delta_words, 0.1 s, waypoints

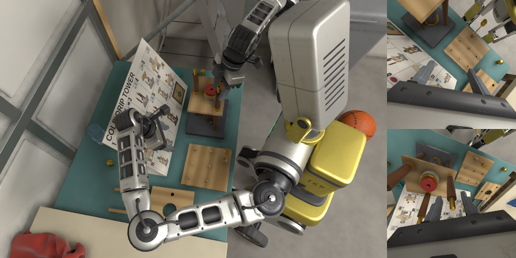R 54 668 481, -25 96 -10, 35 0 -94, 44. L -120 765 355, 41 90 15, 34 0 -94, 80. Base. Camera 971, -4 89 45, 100 5 0

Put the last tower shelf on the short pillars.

R right 2 up 35 away 1 tipright 1 L left 3 down 30 near 41 tipnear 1 cw 7 tipleft 3 B499500500
